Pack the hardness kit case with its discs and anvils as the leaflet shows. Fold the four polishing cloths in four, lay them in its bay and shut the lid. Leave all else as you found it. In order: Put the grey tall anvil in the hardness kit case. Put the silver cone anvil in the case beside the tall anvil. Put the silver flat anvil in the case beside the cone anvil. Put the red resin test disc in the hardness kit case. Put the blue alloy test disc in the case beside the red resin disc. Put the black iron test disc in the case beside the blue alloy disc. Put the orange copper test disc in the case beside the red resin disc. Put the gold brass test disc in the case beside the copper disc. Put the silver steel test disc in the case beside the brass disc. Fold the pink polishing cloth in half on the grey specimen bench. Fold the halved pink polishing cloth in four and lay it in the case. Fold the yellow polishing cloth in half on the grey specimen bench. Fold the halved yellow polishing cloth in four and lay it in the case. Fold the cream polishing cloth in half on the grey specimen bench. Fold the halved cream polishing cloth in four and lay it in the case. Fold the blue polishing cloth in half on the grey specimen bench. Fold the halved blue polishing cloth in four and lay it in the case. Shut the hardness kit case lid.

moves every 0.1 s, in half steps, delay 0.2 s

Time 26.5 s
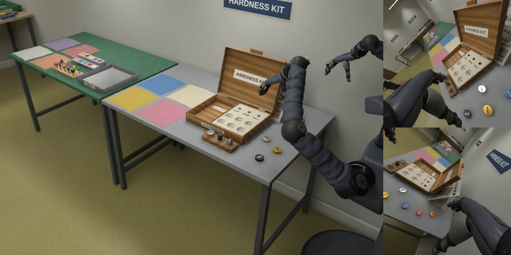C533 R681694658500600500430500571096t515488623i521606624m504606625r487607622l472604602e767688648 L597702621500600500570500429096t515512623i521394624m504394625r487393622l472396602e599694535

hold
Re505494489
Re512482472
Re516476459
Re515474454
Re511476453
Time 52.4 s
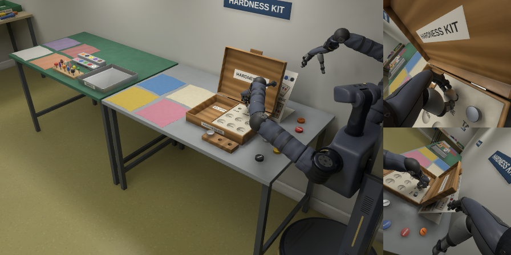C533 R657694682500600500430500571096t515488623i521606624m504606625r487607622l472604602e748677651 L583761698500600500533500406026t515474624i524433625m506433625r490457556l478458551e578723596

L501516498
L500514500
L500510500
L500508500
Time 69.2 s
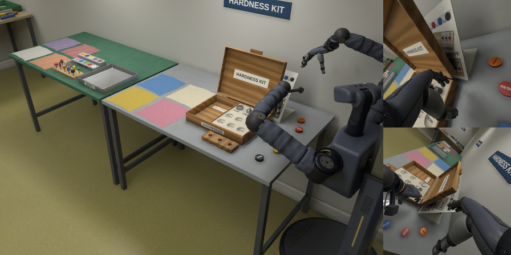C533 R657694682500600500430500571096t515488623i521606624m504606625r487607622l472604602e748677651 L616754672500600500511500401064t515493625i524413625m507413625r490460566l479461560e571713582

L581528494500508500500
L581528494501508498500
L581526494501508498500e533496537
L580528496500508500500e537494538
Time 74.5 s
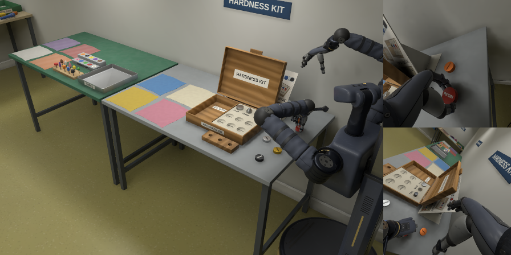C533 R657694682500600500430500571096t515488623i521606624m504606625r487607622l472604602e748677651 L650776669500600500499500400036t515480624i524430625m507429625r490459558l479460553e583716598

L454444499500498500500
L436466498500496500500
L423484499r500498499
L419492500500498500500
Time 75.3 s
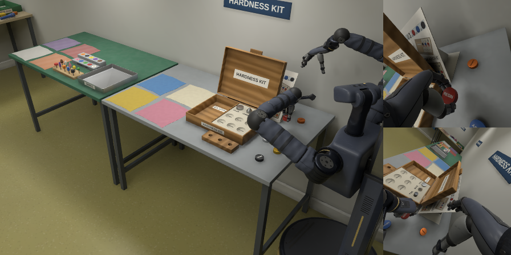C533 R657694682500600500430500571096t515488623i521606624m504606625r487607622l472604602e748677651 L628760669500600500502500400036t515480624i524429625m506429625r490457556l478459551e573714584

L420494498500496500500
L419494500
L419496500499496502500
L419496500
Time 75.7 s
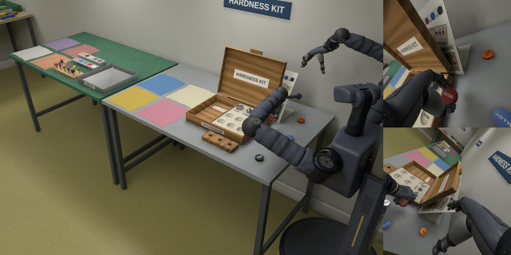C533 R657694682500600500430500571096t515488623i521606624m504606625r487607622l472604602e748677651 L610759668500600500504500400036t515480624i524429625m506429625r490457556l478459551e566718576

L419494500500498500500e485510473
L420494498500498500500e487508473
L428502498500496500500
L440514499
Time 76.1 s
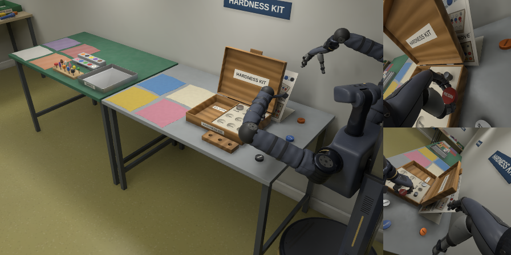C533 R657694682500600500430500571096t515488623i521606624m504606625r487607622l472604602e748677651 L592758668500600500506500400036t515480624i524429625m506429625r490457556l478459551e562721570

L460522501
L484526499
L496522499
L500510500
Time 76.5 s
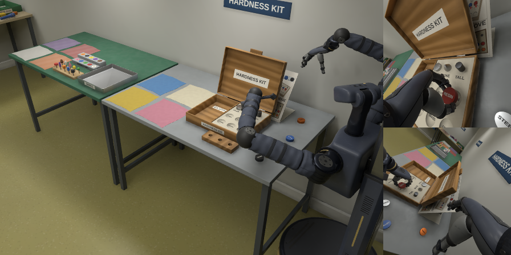C533 R657694682500600500430500571096t515488623i521606624m504606625r487607622l472604602e748677651 L579760668500600500507500400036t515480624i524429625m506429625r490457556l478459551e560724567

hold
hold
L502502501
L502504501t501475493
L502506501
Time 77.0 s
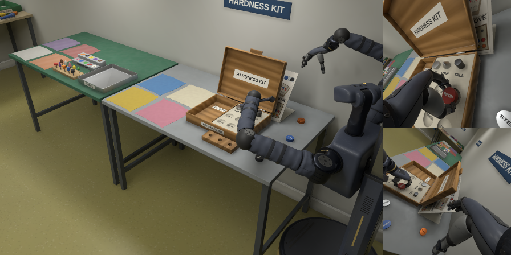C533 R657694682500600500430500571096t515488623i521606624m504606625r487607622l472604602e748677651 L578763668500600500508500400036t515480624i524429625m506429625r490457556l478459551e560726566

L502508501
L502510501
L502508501
L500506500
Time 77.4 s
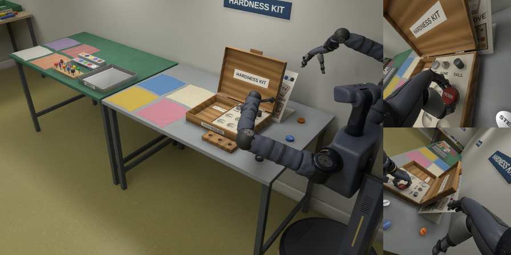C533 R657694682500600500430500571096t515488623i521606624m504606625r487607622l472604602e748677651 L579765668500600500508500400036t515480624i524430625m506429625r490457556l478459551e559727567

L500504500
hold
hold
L500500500t501481496i499510498m500510497
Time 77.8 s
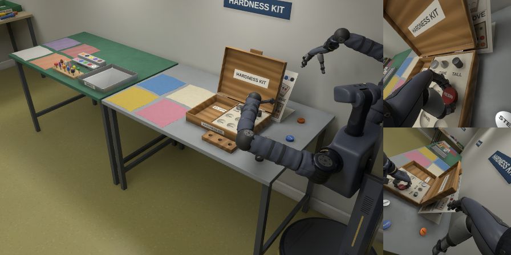C533 R657694682500600500430500571096t515488623i521606624m504606625r487607622l472604602e748677651 L579766668500600500508500400036t515480624i524430625m506429625r490457556l478459551e559727567

Lt500493499i500503499m500503499
Lt500501500i500499500m500499500
Lt500502500i500498500m500498500
Lt500503500i500497500m500497500
Lt500503500i500496500m500496500
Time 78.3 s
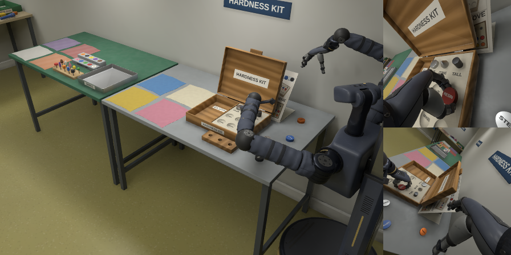C533 R657694682500600500430500571096t515488623i521606624m504606625r487607622l472604602e748677651 L579767668500600500508500400039t514482624i524428626m506428625r490457556l478459551e559727567

Lt500507500i500491500m500492500r500502504l500501501
Lt501504500r500501503l501502505
Lr500502507l500501504
Li500499500r500501504l500501503
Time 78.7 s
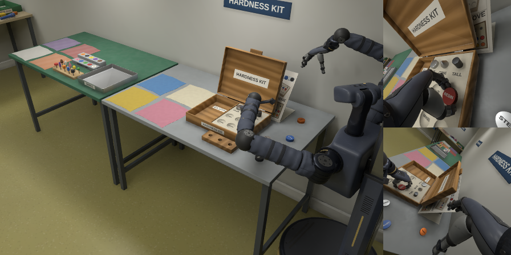C533 R657694682500600500430500571096t515488623i521606624m504606625r487607622l472604602e748677651 L579767668500600500508500400048t514486624i524423626m506423625r490457557l478459551e559727567

Lr500500503l500500502
Lr500500502
Ll501500502
Lr500500502
Lr500500502l500500502
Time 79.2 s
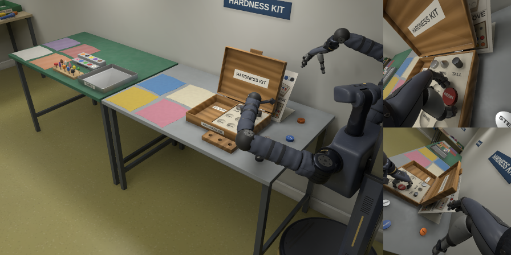C533 R657694682500600500430500571096t515488623i521606624m504606625r487607622l472604602e748677651 L579767668500600500508500400055t515488624i524419626m506418625r490459564l478460557e559727567

L500498500t500504500i500496500m500496500l500500502
L500488500r500501501
L501472498
L510458495e507474498
L523452492
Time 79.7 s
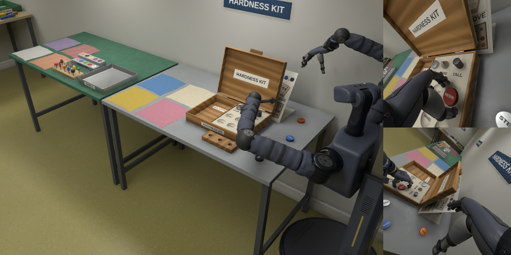C533 R657694682500600500430500571096t515488623i521606624m504606625r487607622l472604602e748677651 L579764668500600500508500400061t515492624i524415626m506415625r490460566l479461560e560726567

L547470482
L568492474
L577504470500502500500
L577506470e505482497
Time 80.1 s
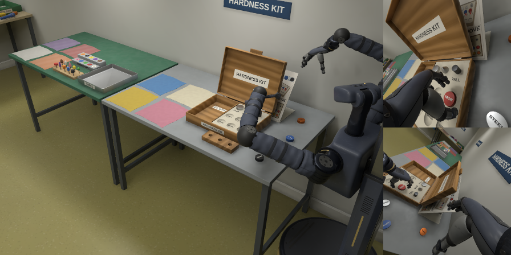C533 R658694682500600500430500571096t515488623i521606624m504606625r487607622l472604602e748677651 L587757665500600500508500400062t515492624i524415626m506415625r490460566l479461560e561722566

L577506470e508478500
L577506470500502500500
L579508471
L579506471
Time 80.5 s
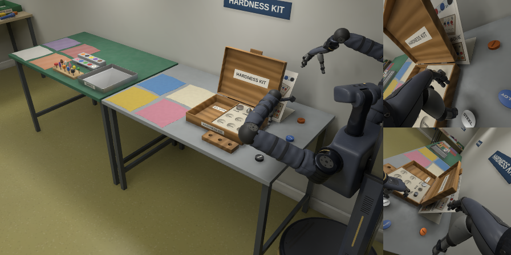C533 R657694682500600500430500571096t515488623i521606624m504606625r487607622l472604602e748677651 L603759659500600500507500400062t515492624i524415626m506415625r490460566l479461560e562718566

L577506470498502499500
L577508470e519476520
L575516471501502498500e521478523
L565528475
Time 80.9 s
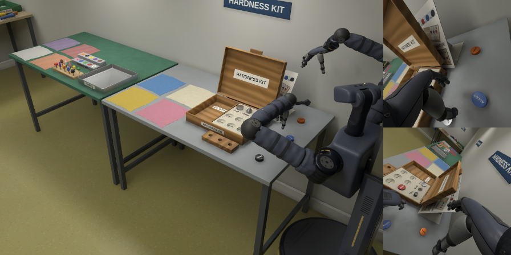C533 R657694682500600500430500571096t515488623i521606624m504606625r487607622l472604602e748677651 L621760652500600500505500400062t515492624i524415626m506415625r490460566l479461560e565715569

L542546485
L519558493
L505552497
L500536500
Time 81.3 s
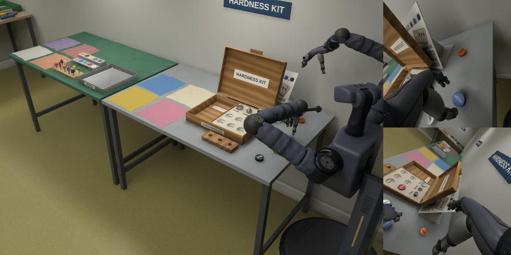C533 R658694682500600500430500571096t515488623i521606624m504606625r487607622l472604602e748677651 L632768648500600500505500400062t515492624i524415626m506415625r490460566l479461560e568712574

L500518500
hold
hold
hold
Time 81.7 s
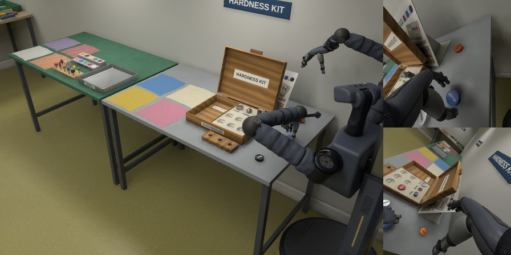C533 R657694682500600500430500571096t515488623i521606624m504606625r487607622l472604602e748677651 L633775648500600500505500400062t515492624i524415626m506415625r490460566l479461560e567716577

L498504499
L498510499
L499518498
L499522498
L499520498
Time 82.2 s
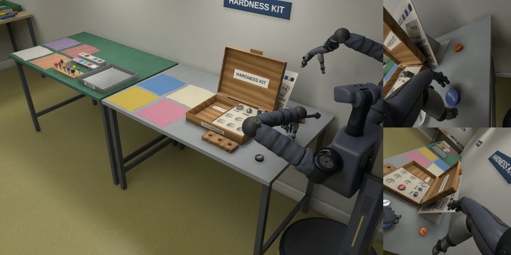C533 R657694682500600500430500571096t515488623i521606624m504606625r487607622l472604602e748677651 L633776648500600500505500400062t515492624i524415626m506415625r490460566l479461560e567717577

L500514500
L500506500
hold
hold
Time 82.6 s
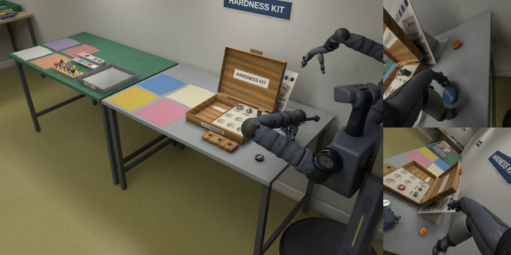C533 R657694682500600500430500571096t515488623i521606624m504606625r487607622l472604602e748677651 L632780648500600500505500400062t515492624i524415626m506415625r490460566l479461560e566720578

Lt500494500i500505500m500505500
hold
Lt500494500i500505500m500505500
Lt500496500i500505500m500505500
Lt500496500i500505500m500505500
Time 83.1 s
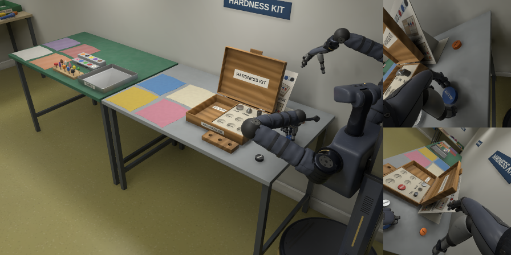C533 R657694682500600500430500571096t515488623i521606624m504606625r487607622l472604602e748677651 L632780648500600500505500400053t515487624i524419626m506419625r490460566l479461560e566720578

Lt500496500i500505500m500505500
Lt500496500i500506500m500505500
Lt500496500i500506500m500505500
Lt500496500i500506500m500505500
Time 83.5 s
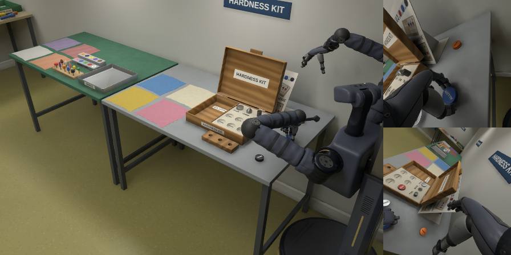C533 R657694682500600500430500571096t515488623i521606624m504606625r487607622l472604602e748677651 L632780648500600500505500400042t515482624i524425626m506425625r490460566l479461560e566720578

Li499503499m500502499
Lt501485497i499506498m500506498r500500498l500500498
Lt502476494i498510497m500510496r500500497l501500497
Lt502473493i498512497m500511496r500500497
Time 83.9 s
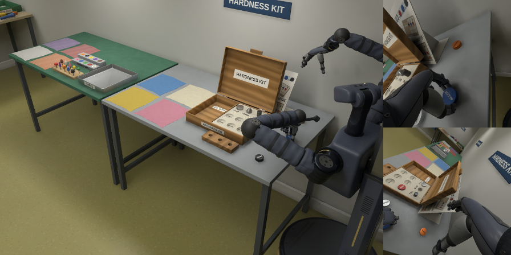C533 R657694682500600500430500571096t515488623i521606624m504606625r487607622l472604602e748677651 L632780648500600500505500400038t515482625i524429626m506428625r490460566l479461560e566720578

Lt502474493i498514497m500513496r500500497l501499497
Lr500500497
Lr500500497l500500498
Lr500500497l500500498
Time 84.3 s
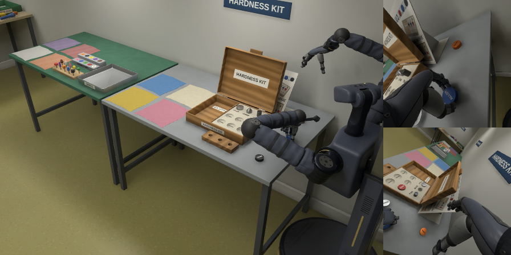C533 R657694682500600500430500571096t515488623i521606624m504606625r487607622l472604602e748677651 L632780648500600500505500400036t515480624i524429625m506429625r490460562l479460556e566720578

L500494500
L500480500r500499497l500499498e505484495
L500462500e505472489
L501444498
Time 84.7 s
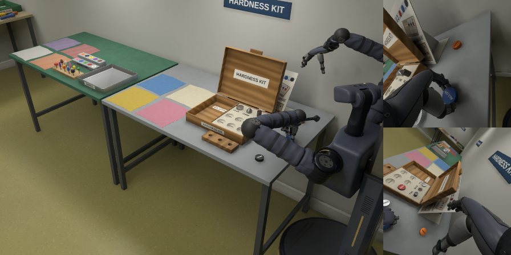C533 R657694682500600500430500571096t515488623i521606624m504606625r487607622l472604602e748677651 L632779648500600500505500400036t516480624i524429625m506429625r491460559l479460553e566719578

L491434502t501474493r499499499l500499499
L476432510
L459444521
L440466529r500499499l500500499
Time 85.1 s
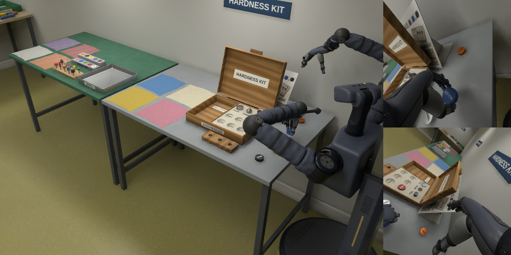C533 R658694682500600500430500571096t515488623i521606624m504606625r487607622l472604602e748677651 L631767648500600500505500400036t515480624i524429625m506429625r490459557l478459552e567713574

L428484534
L423492536500498500500e486518484
L425496537e491514489
L427496535e492514491
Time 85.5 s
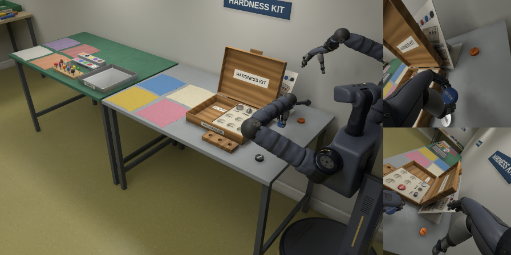C533 R657694682500600500430500571096t515488623i521606624m504606625r487607622l472604602e748677651 L617760654500600500505500400036t515480624i524429625m506429625r490458556l478458551e565715570

L426496535
L426494535500498500500
L426494535
L426494535
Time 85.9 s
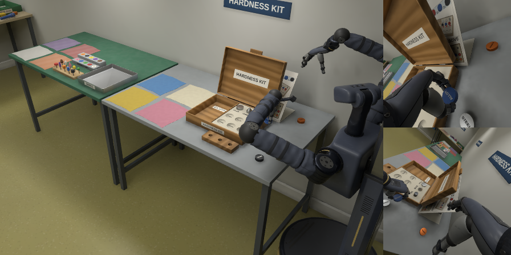C533 R658694682500600500430500571096t515488623i521606624m504606625r487607622l472604602e748677650 L601759662501600500505500400036t515480624i524429625m506429625r490458556l478458551e563718568

L426494535
L426494535501498502500e501508511
L427494535e505504518
L427494535500498500500e506510523
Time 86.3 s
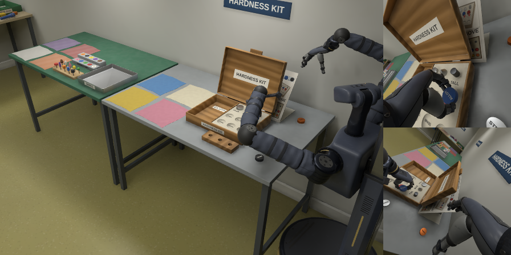C533 R657694682500600500430500571096t515488623i521606624m504606625r487607622l472604602e748677650 L584758670501600500506500400036t515480624i524429625m506429625r490458556l478458551e562722569

L432504533500498500500e506514524
L445518526
L466526517
L486528506
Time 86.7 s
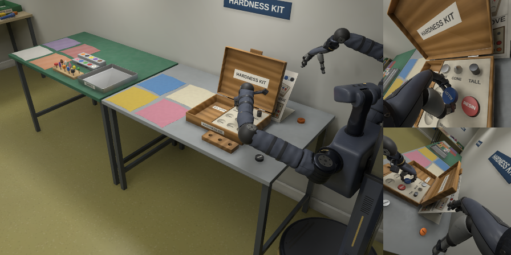C533 R657694682500600500430500571096t515488623i521606624m504606625r487607622l472604602e748677651 L568759678500600500508500400036t515480624i524429625m506429625r490458556l478458551e563725575

L498522501
hold
hold
hold
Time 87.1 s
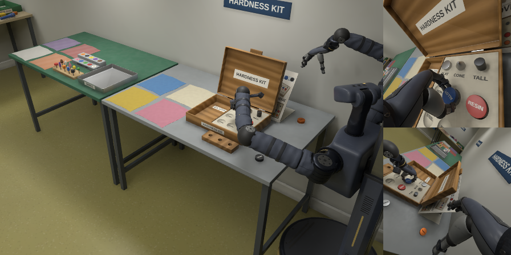C533 R657694682500600500430500571096t515488623i521606624m504606625r487607622l472604602e748677651 L566764679500600500508500400036t515480624i524429625m506429625r490458556l478458551e563728576

hold
L501500498
L501504498
L501506498
L500508500
L500508500
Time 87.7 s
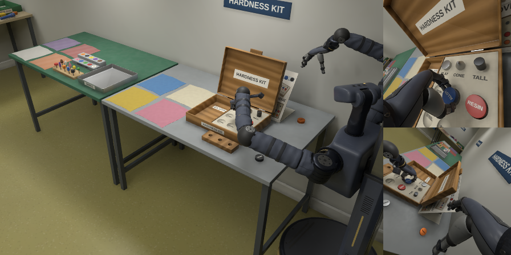C533 R657694682500600500430500571096t515488623i521606624m504606625r487607622l472604602e748677651 L566764678500600500508500400036t515480624i524429625m506429625r490458556l478458551e562728575

L500508500
L501506498
L501504498
L500502500
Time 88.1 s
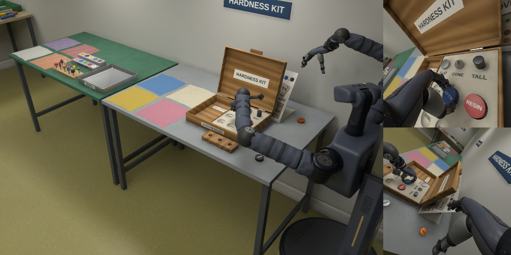C533 R657694682500600500430500571096t515488623i521606624m504606625r487607622l472604602e748677651 L566766678500600500508500400036t515480624i524429625m506429625r490458556l478458551e562729575

hold
hold
hold
Lt501487497i500507498m500506498
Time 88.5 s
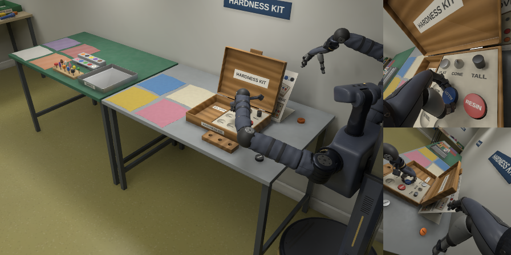C533 R657694682500600500430500571096t515488623i521606624m504606625r487607622l472604602e748677651 L566766678500600500508500400036t515480624i524429625m506429625r490458556l478458551e562729575

Lt500499500i500501500m500501500
Lt500501500i500498500m500499500
Lt500502500i499497500m500497500
Lt500503500i500496500m500496500
Lt500507500i500492500m500492500r500501502l500501501
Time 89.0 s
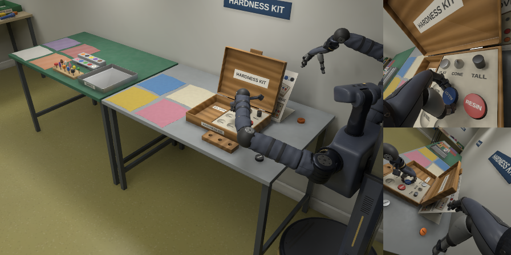C533 R657694682500600500430500571096t515488623i521606624m504606625r487607622l472604602e748677651 L566766678500600500508500400040t515482624i524427625m506427626r490458556l478458551e562729575

Lt500506500r500503503l501503503
Lt500503500r500501506l501502505
Lr500501504
Lr500500503l500500502
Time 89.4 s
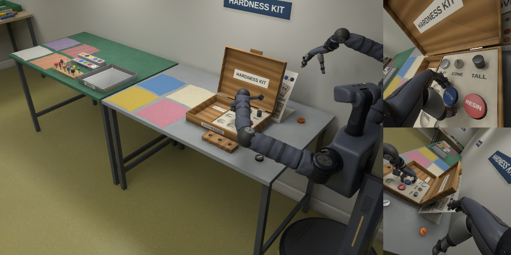C533 R657694682500600500430500571096t515488623i521606624m504606625r487607622l472604602e748677651 L566766678500600500508500400054t515488624i524420625m506419626r490460558l478461553e562729575

Lr500500502l500499503
Lr500500502
Lr500500502l500500502
Lr500500502l500500501
Lr500500502
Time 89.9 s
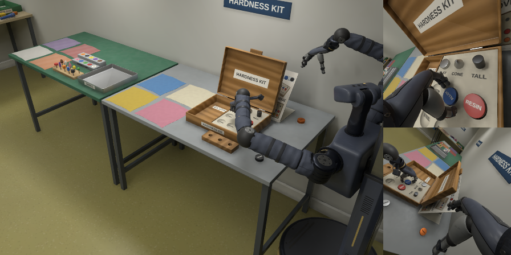C533 R657694682500600500430500571096t515488623i521606624m504606625r487607622l472604602e748677651 L566766678500600500508500400054t515488624i524419625m506419626r490460563l478460558e562729575

L500494500t500504500i500496500m500496500r500500502l501500501
L500482500
L502466494
L504452485l500501500
L510456463500502500500e494474469
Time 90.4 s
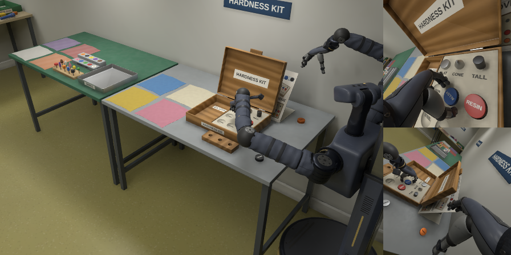C533 R657694682500600500430500571096t515488623i521606624m504606625r487607622l472604602e748677651 L566765678500600500508500400060t515491624i524416625m506416626r490460566l479460559e562729575

L516480438500504500500e482486441
L518498422500506500500e475498426
L519504418501506498500e477504427
L521504421501506498500e482506426
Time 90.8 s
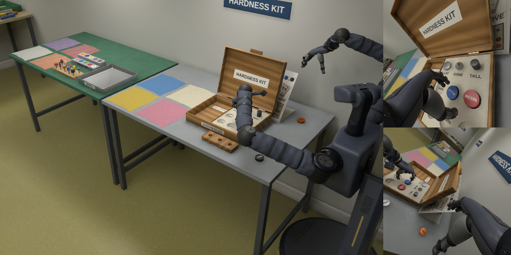C533 R658694682500600500430500571096t515488623i521606624m504606625r487607622l472604602e748677651 L568757671500600500506500400062t515492624i524415625m506415626r490460566l479461559e561725568

L521504421498506499500
L521504419498506499500
L519506418498506499500
L519506418498506499500
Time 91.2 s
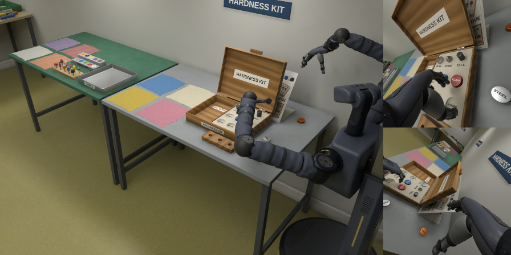C533 R657694682500600500430500571096t515488623i521606624m504606625r487607622l472604602e748677651 L573758653500600500502500400062t515492624i524415625m506415626r490460566l479461559e556726552

L521506421500506500500
L521504421500506500500e503510424
L521504419498506499500e507510425
L521506419498506499500e511514426
